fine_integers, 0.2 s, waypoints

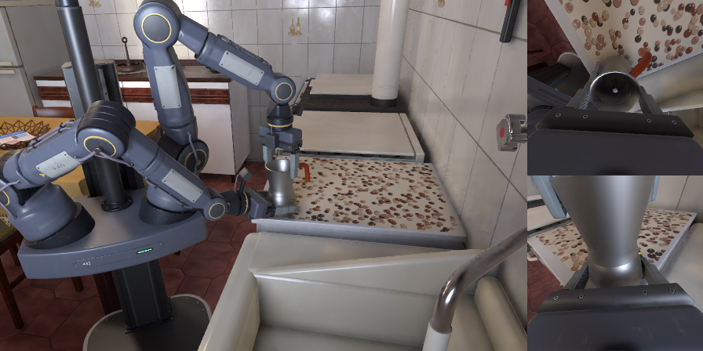R 155 450 28, -19 94 -28, 98 20 0, 89. L 155 450 130, 0 0 -100, 87 49 0, 79. Camera 999 117 560, -85 28 -44, 33 94 -3
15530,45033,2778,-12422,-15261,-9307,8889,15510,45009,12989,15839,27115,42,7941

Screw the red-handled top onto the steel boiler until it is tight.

15521,44964,2498,-12455,-15372,-9219,10989,15442,45066,12903,15665,27220,17,10441
